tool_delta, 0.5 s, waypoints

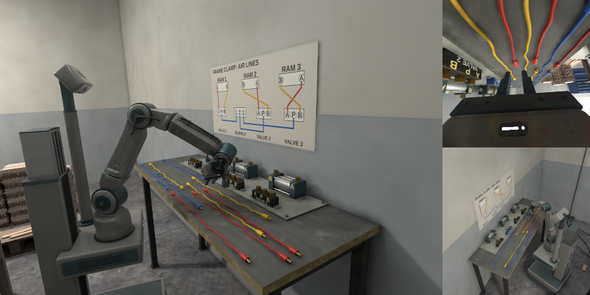R -68 364 1063, -34 69 64, -88 0 -47, 23. Base. Camera 429, -1 20 98, 100 4 0

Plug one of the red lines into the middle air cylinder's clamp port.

R494497558500501499500 B500500500
